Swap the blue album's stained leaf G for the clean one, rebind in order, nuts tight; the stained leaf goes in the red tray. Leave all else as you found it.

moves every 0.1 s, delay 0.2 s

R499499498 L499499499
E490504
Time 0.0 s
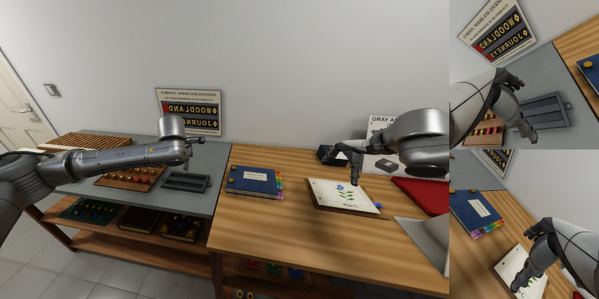C533 R600586350500600500486500599104t509490633i525612635m507613635r489613631e626491251 L461598377500600500514500401104t509510633i525388635m507387635r489387631e386556308 E492532

E464513
E432525
E409534
E404535
E422529
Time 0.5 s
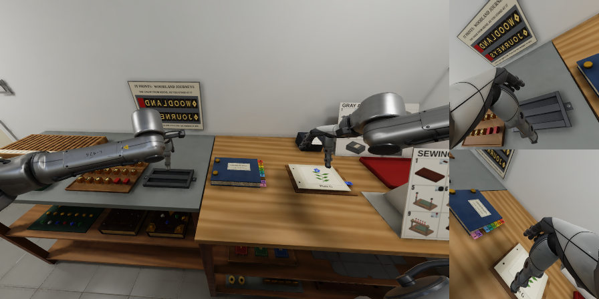C536 R577585366500600500470500595104t509490633i525612635m507613635r489613631e620489273 L436597369500600500530500405104t509510633i525388635m507387635r489387631e374555288 E482536

hold
hold
hold
hold
hold
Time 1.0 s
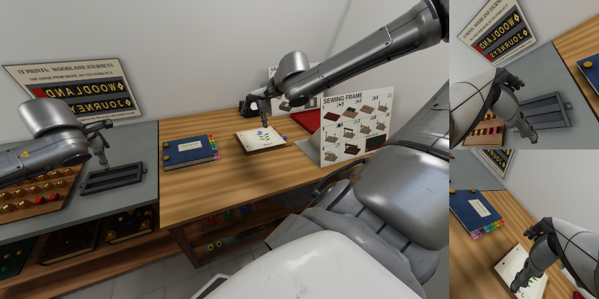C543 R529582385500600500441500581104t509490633i525612635m507613635r489613631e600487310 L395594343500600500559500419104t509510633i525388635m507387635r489387631e362552246 E464543

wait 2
R500498499 L500498498
R500494499e500497503 L500495498e500497501
R500489498e500492503 L500489498e500491501
R500483498e501486503 L500483499e501485501
R500478498e499481502 L500479499e501481501
R500473498e495475500 L500474498e501477501
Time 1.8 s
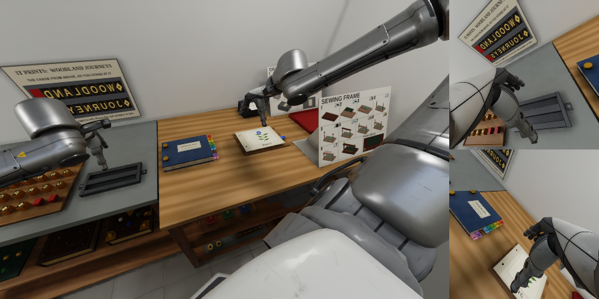C543 R529582385500600500441500581104t509490633i525612635m507613635r489613631e599486310 L394594342500600500559500420104t509510633i525388635m507387635r489387631e362551246 E463543

R500473498e494474499 L500473498e500477501
R500476498e497478501 L500476498e501479501
R500480498e500483504 L500480499e501481501
R500480498e500483504 L500480499e501481501
R501479498e499481503 L500479499e500481501
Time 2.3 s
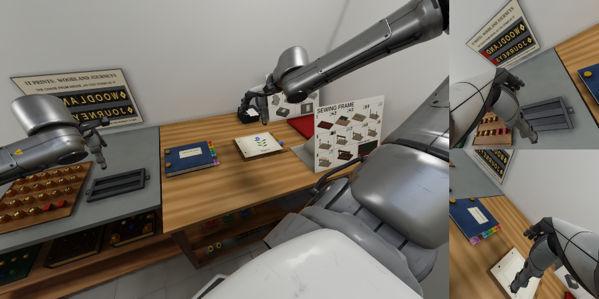C543 R529580385500600500441500580104t509490633i525612635m507613635r489613631e598485309 L394592343500600500559500420104t509510633i525388635m507387635r489387631e362551246 E463543

R500478498e499480502 L500478498e500480501
R500479498e499482503 L499479498e500481501
R500481498e500483504 L499481498e500482501
R500480498e500483504 L500481498e500482501
R500479498e500482503 L500480499e501481501
